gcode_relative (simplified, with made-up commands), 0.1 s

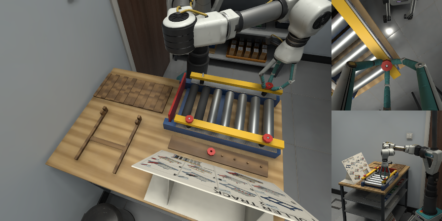R 550 -197 114, 0 0 -100, 59 81 0, 25, tips 0 -18 199, 16 10 199, -16 11 199. Base. Camera 669 -819 683, -47 33 -82, 65 75 -7

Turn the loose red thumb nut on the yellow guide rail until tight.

G91 G1 X0.8 Y-0.6 Z-0.1 A-0.1 B-0.1 C-12.6 S10.0
